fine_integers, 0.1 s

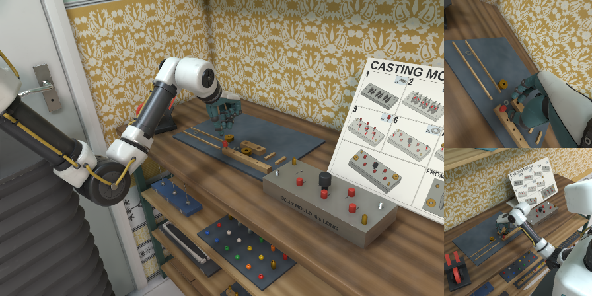R 550 -238 93, 7 -5 -100, 96 29 6, 23, tips 15 28 125, 23 66 126, 6 66 126, -10 40 66, -21 39 59. Base. Camera -99 -854 522, 63 61 -48, 65 -75 -10
54959,-23789,9347,18225,24527,85,2267,1507,2788,12479,2347,6551,12582,636,6559,12569,-980,3997,6565,-2148,3929,5939,0,0,0

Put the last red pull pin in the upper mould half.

54926,-23778,8636,18221,24569,111,2260,1459,2853,12480,2345,6556,12580,634,6565,12566,-982,3995,6574,-2085,3926,5883,12,-1,0
